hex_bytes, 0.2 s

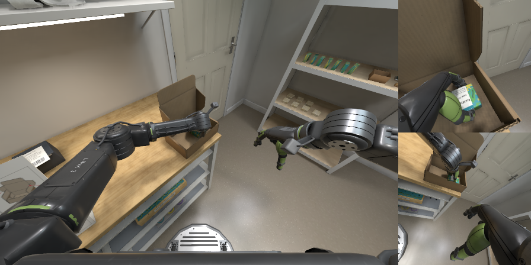R 236 388 250, 3 100 -7, -34 8 94, 91, tips 15 -6 124, 24 100 126, 6 99 125, -10 40 66, -21 40 59. L 3 535 512, 31 91 28, 73 -4 -69, 57, tips 15 -11 124, 23 -83 126, 7 -83 125, -10 -43 56, -22 -42 51. Base. Head 0 48. Camera 1422, 0 74 67, 100 0 0

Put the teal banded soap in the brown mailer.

8008008008008008000E78008008008008008008008008008008008008008008007FC80080A800800800908800800800800800800800800800800800800800800800800800800800800
